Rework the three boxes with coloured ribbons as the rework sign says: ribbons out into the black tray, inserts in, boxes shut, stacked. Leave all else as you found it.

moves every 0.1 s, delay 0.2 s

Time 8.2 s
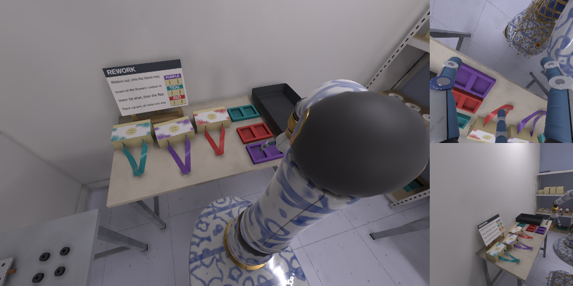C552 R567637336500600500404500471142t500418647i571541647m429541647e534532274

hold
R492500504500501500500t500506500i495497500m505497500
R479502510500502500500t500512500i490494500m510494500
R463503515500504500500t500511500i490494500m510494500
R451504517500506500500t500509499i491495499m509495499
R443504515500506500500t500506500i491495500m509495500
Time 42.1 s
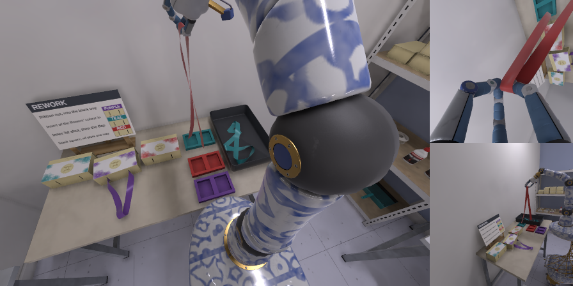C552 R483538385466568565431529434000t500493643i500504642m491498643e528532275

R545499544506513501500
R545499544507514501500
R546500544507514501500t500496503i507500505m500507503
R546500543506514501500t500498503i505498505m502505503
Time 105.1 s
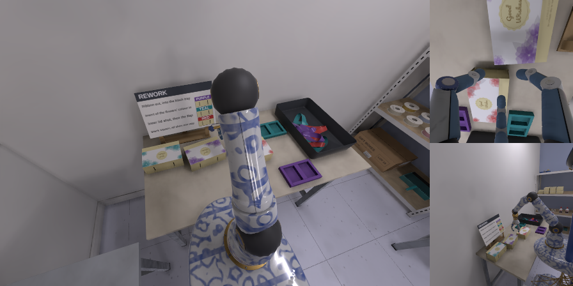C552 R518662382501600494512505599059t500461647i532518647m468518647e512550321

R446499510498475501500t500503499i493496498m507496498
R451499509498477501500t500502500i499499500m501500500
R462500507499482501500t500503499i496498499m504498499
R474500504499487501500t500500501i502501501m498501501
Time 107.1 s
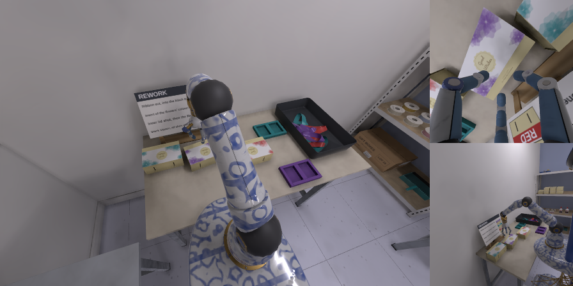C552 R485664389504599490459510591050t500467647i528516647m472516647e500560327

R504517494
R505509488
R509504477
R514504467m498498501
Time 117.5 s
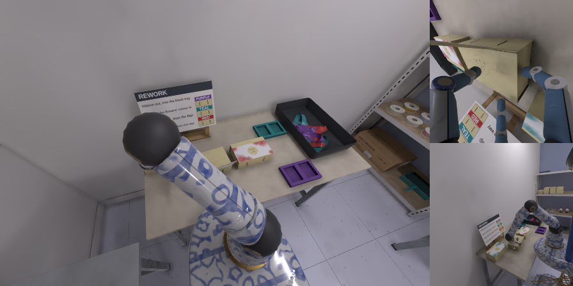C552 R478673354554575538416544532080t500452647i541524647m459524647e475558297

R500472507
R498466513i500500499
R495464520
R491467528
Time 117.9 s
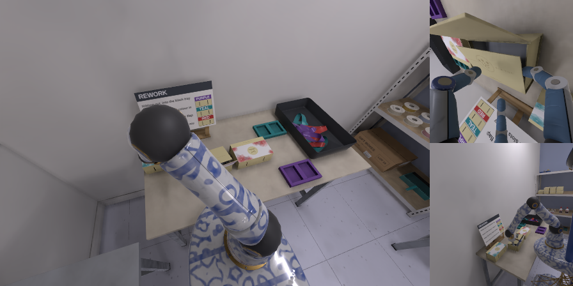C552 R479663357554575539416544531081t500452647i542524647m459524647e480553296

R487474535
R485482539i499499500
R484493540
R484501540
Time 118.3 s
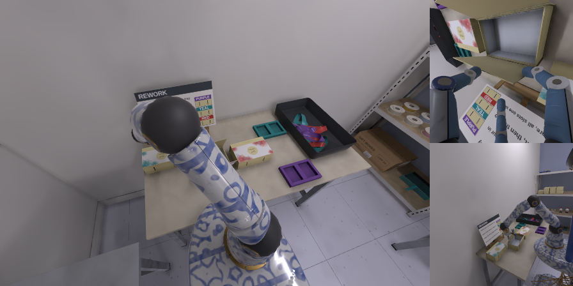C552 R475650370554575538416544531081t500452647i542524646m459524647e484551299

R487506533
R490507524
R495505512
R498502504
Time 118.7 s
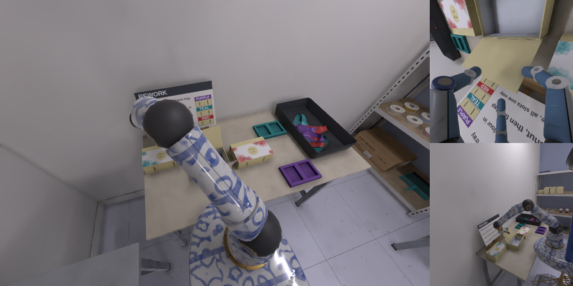C552 R469651385555575538416545532080t500452647i542524646m459524647e480559308

hold
hold
hold
hold
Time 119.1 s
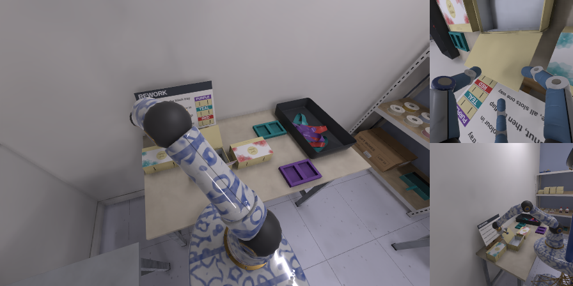C552 R468652387554575538416545532080t500452647i542524646m459524647e478562310

R496492488t500503499i497499500m503499500
R493482477t500508499i493496500m507496500
R498468471499501501500t500509500
R508462473498503501500t500506499i492495499m508495498
R531476482496509503500t500501500i499500500m502499500
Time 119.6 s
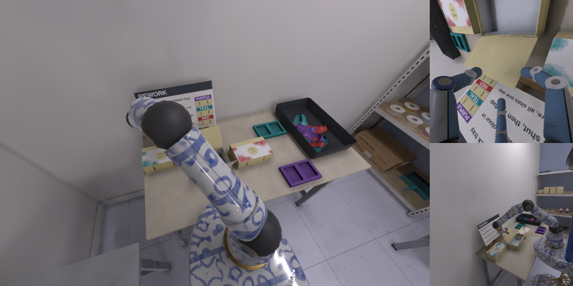C552 R466648382554575539416544532075t500455646i539523646m461523647e479559306

R551497491494516505500t500504500i496498500m504498500
R561510498492519507500t500509499i490495498m510494498
R562513501493519508500t500501500i499499500m501499500
R561512508494519509500t500503499i496497499m505497499
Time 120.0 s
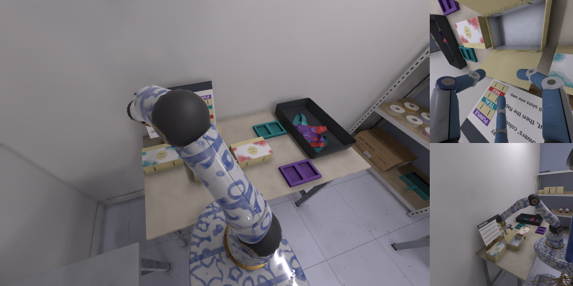C551 R478639374554579528418542540062t500461646i534520646m467519646e490549302

R561512514495519509500t500498501i503501501m497502501
R561512515496519509500
R562512512497518508500m497502501e521502517
R562511507499517508500
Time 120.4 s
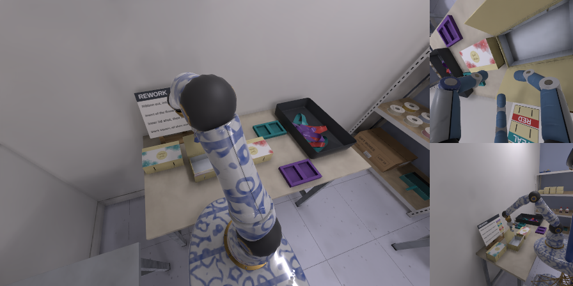C552 R504645376548588506427536558052t500465646i529517646m472516646e501547308

R562511504500517508500
R562510500501517508500
R562510497501517508500
R562510492502517507500
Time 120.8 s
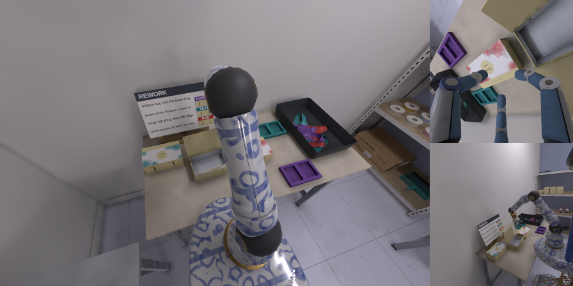C552 R531650378536593492440529575056t500464647i531517646m469518647e511547315

R561511488502517507500
R560511484503517507500
R560511481504517506500
R558511477505518506500
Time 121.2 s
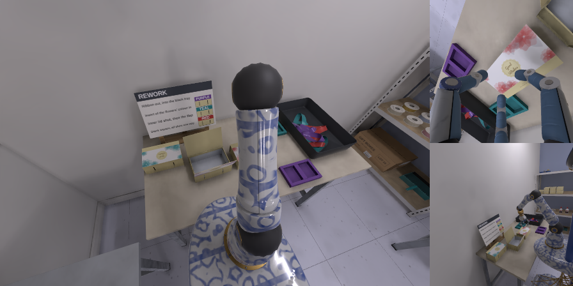C552 R557655375522597487459522588056t500464647i531517646m469518647e524548320

R556512474505520506500
R556512473506521505500
R556513475506521504500
R556512479507520503500
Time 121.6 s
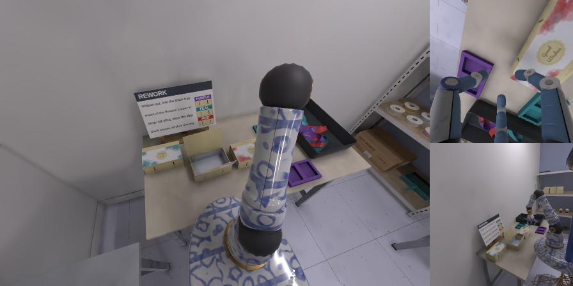C552 R582660365509599489483513598056t500464647i531517646m469518647e538548320

R553511485506519503500
R543509491505515502500
R530507495504510501500
R515503498502505500500
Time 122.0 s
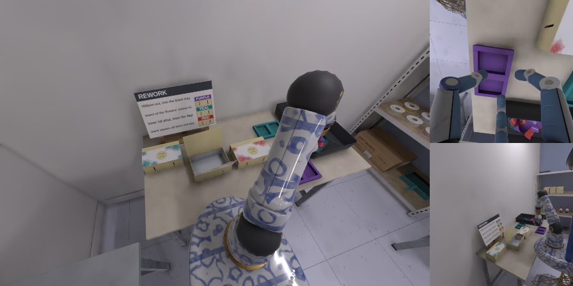C552 R605666356501600496512503599056t500464647i531517646m469518647e554552320

hold
hold
hold
hold
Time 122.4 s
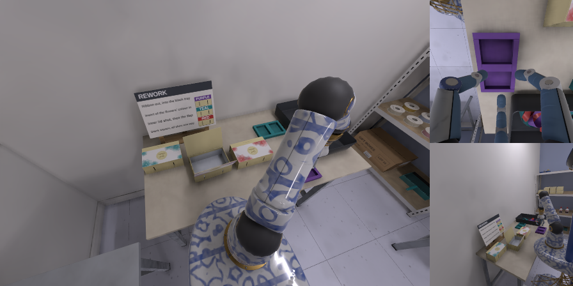C552 R613668355500600500522500598056t500464647i531517646m469518647e559555321

hold
hold
hold
R499500500
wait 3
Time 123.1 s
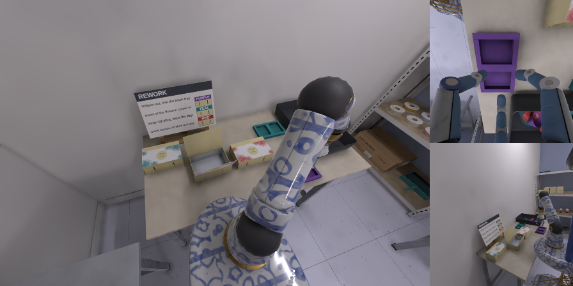C552 R613668355500600500522500598056t500464647i531517646m469518647e559555321

R500511498
R500523495
R500532494
R500534494
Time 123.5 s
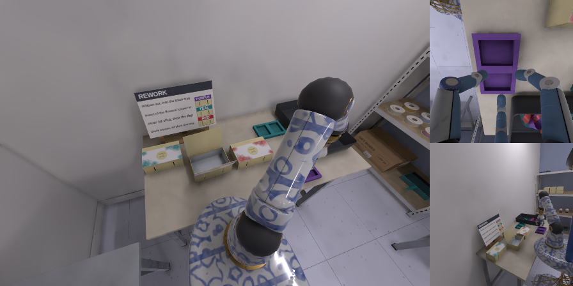C552 R613671354500600500522500598056t500464647i531517646m469518647e560555321

R500532495
R500528495
R500521497
R500515499
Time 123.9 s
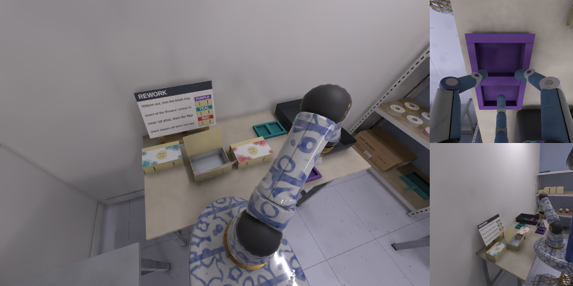C552 R613685352500600499522501598056t500464647i531517646m469518647e565561325

R500508500
hold
Ri500501501
hold
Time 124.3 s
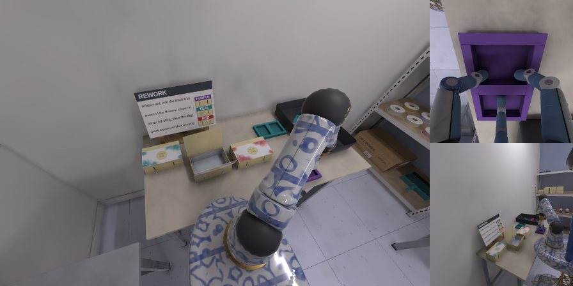C552 R613691351500600500522500598055t500465647i531517646m469518647e568565326

Rt500503500i498500500m502499500
Rt500508500i493497500m507496500
Rt500512500i489495500m510494500
Rt500504499i495497499m505497499
Rt500512495i484491493m516491493
Rt500520491i475485486m525485486
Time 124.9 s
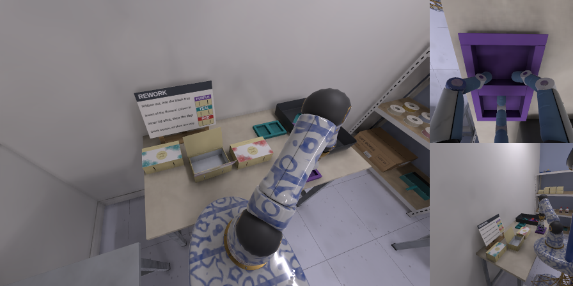C552 R613691351500600500522500598039t500474647i524514647m476514647e568565326

Rt500522490i474485485m526485485
Rt500517492i479491488m526485485
R500498500t500513494i486500494m522484487
R500489501t500508497i491506498m519484490e493494499
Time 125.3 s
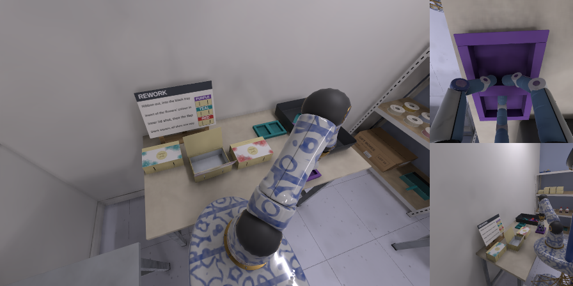C552 R613691351500600500522500598020t500483643i513501641m480514645e568565326

R500478501t500506498i493509500m516485492e489488496
R500470500t500504499i494511501m514485493
R500467499t500502499i496511501m512486493
R500471500t499500500i498511502m511487494
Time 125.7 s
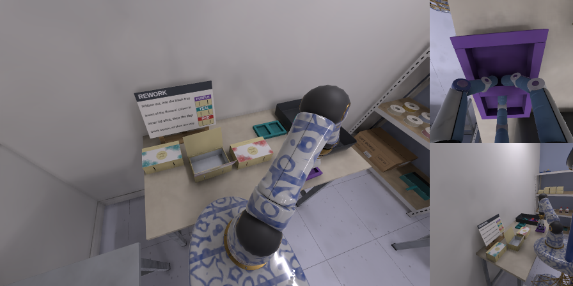C552 R613684352500600500522500598020t500484643i512502641m479514646e565563326

R500478500t500499500i501503501m511494496
R501488500t500499500i502503501m510495496
Rt500499501m509496497
Ri501504501
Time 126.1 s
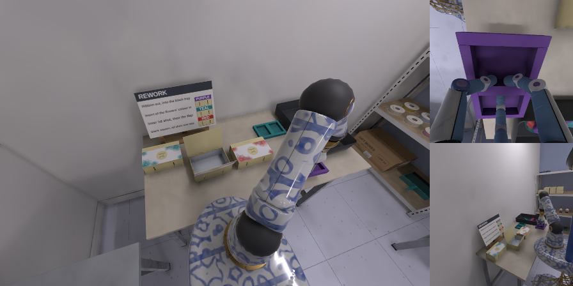C552 R613673351500600500522500598024t500482644i513505643m477513647e561556321

Ri500504500
Rm507495497
Ri499503500m506496497
R498499500t500499500i499504501m506496498
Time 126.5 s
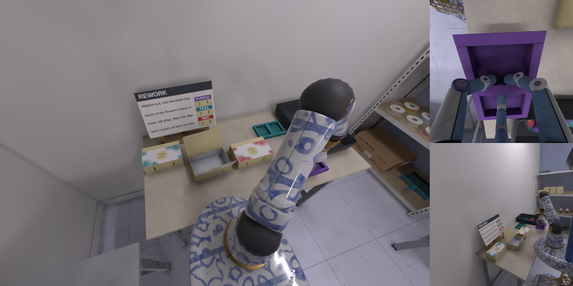C552 R613673351500600500522500598025t500481645i515506643m478513646e561556321

R488493498
R476486495499500499500i499503501
R463479492t500503499i496501499m508494497
R454474491499499499500m509494497
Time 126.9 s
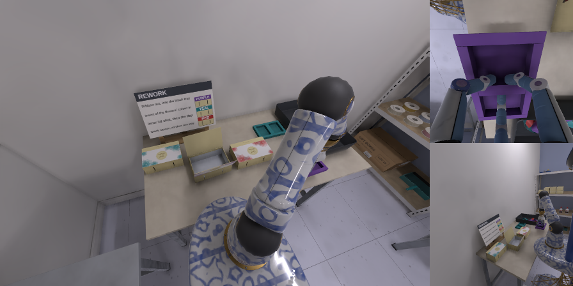C552 R609671351500600500522500598026t500480645i516506644m477513647e559555320

R449472490498499499500
R448473490498499499500i497501500m509495497
R447474489498499499500t500501499i498501500m508495497
R446474489498499499500t500501500m507496498
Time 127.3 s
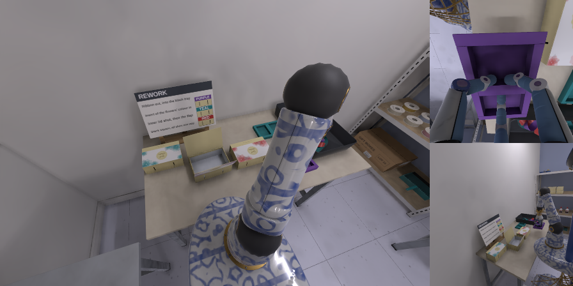C552 R590660347502600498521501598025t500481645i515506643m477513647e545544311

R445476489499499498500i500503500m506496498
R445478489499500498500t501500500m505496498
R445480488499500498500i500503501m505497498
R444481488500499498500t500499500i501503501m504497498
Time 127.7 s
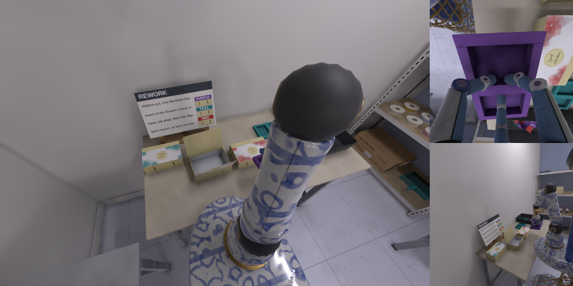C552 R567650343506600498519501598026t500481645i516506644m477513647e534535293

R443483488500499498500i499502500
R442485489500500498500
R442488490501500498500t500502500i497501499m506497498
R442490489502499499500t500503499i496500499m507496498
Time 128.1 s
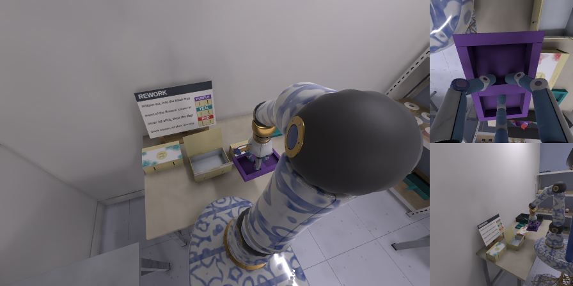C552 R543642338510599499519499598027t500480645i517507644m477513647e532532275

R444491488502499499500m508496498
R448492489502500499500m507496498
R459494491t500501500i499502500m506496498
R471496494501500500500t500499500i500502500m505497498
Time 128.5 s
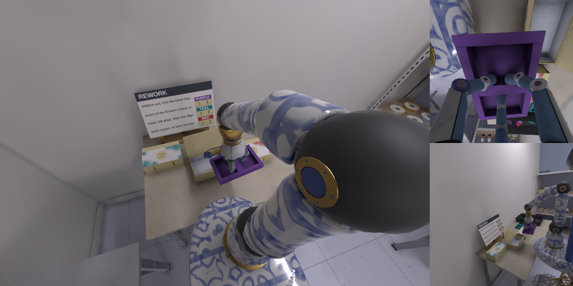C552 R519638334514599502518495598026t500481645i516506644m478513647e533532268

R485498497i501502501m504498499
Rt500499501i501502501m503498499
Ri499501500
Ri497501499m504497498
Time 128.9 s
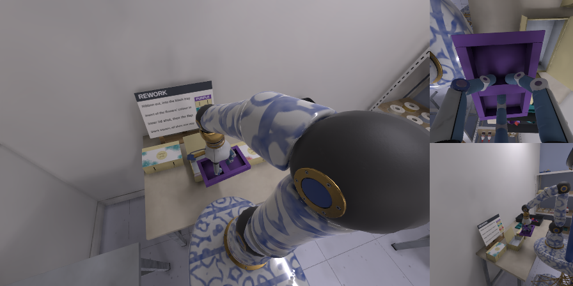C552 R509637332515599504518494598027t500480645i517507644m478514647e532532268

Ri499502500m503498499
Rt500499500i501503501m502498499
Ri502503501m502499499
Ri502503501
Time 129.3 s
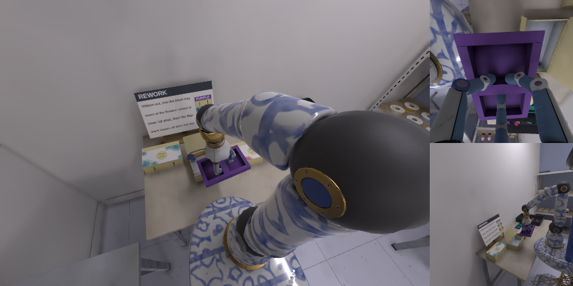C552 R509637332514599504518494598028t500480646i517507644m477513647e532532268

R499500502t500499500i502503501
R494500513i498501500
R488501527499501498500t500502499i496499498m503498499
R481503541498501497500t500503499i494497498m505498499
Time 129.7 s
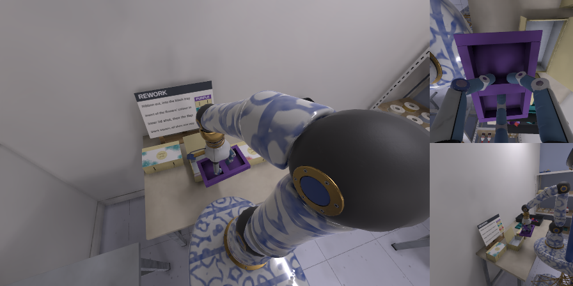C552 R508637333514599504518494598030t500478646i520509645m477513647e531532268

R477505550498501497500i495497498
R477510552498501496500t500503499i495497498m507497498
R478519548498502495500m506497498
R483533532496502494500t500502500i499501500m505498499
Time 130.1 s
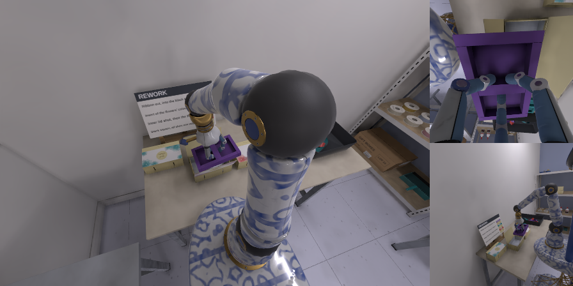C552 R500638351519598500519496598027t500480646i517507644m477513647e522534286

R490544514495501493500t500501500m503498499
R495546504496501494500t500499500i500503501
R497542501498501496500i500503501m502498499
R499535499t500499500i501503501
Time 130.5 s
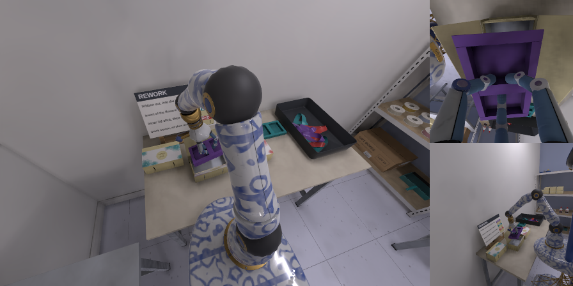C552 R495654362528596493522501598028t500480646i518507645m478514647e510543308

R500527499500500500500
R497517501
R494509504501500500500
R492504504502500501500i499501500
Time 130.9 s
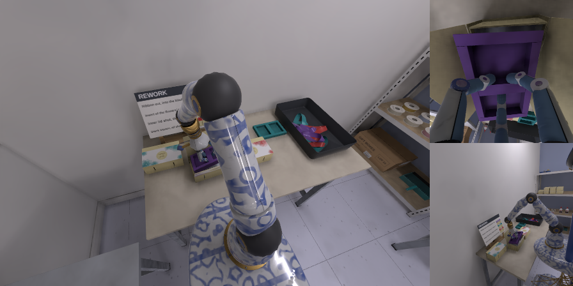C552 R494668362531595491522502597029t500479646i519508645m477513647e503551317

R493502504503499501500
R496503502507498502500i499502500m504497498
R499506499510497503500
R501510497511497503500
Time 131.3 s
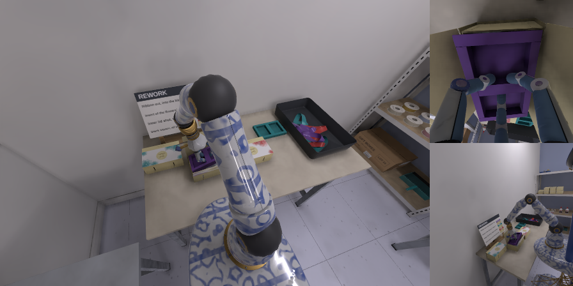C552 R491670364530595495521499598030t500479646i519508646m477513647e501552318

R501514498509498503500t500501500
R501517499507498502500i499501500m505498498
R501519499505499502500i498500500m506498498
R501520499502499503500
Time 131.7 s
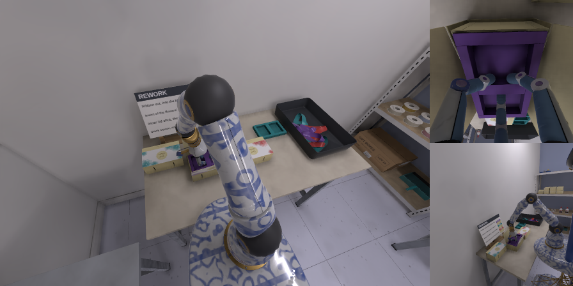C552 R491675364526596509518486597030t500479646i518509645m477513647e500550314

R502521500499500505500i499500500m505498499
R503520501497500510500m504498499
R503516501495500514500i500501500m503499499
R504512501495500514500t500499500
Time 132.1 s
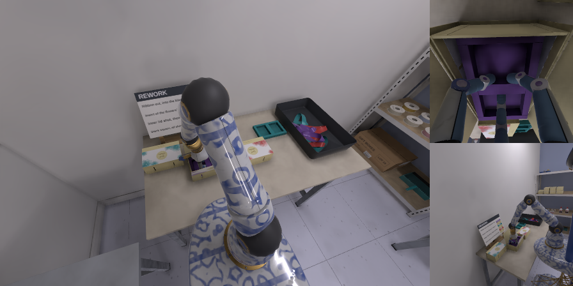C552 R492684364520597511518485597029t500479646i519509646m478513647e498553317

R503509501495500512500
R501505501497500508500
Rt500501500
Ri498500499m504498499
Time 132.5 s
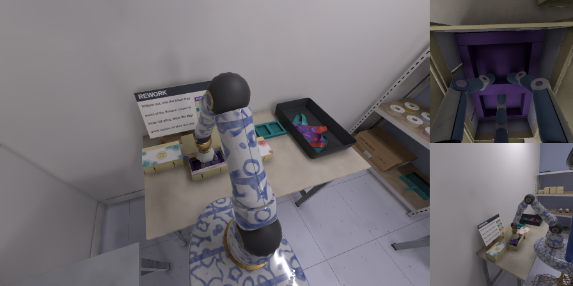C552 R492689363502600504520496598030t500478646i520509646m478513647e509555326

Rt500502499i497500499
Ri498500499m503498499
Rt500501500i499500500m501500500
Rt500499500i501500500m499500500
